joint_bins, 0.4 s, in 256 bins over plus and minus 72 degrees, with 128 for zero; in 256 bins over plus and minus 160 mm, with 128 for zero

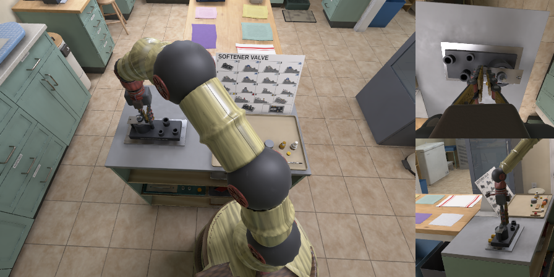R joints -22 28 24 75 0 53 -143, 648 252 123, -1 0 -100, 26 97 -1, 8. Torso joints 266. Camera 44 174 861, 49 -17 -86, -32 -95 0

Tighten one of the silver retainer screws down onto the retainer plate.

128 129 128 127 128 128 214 15 128
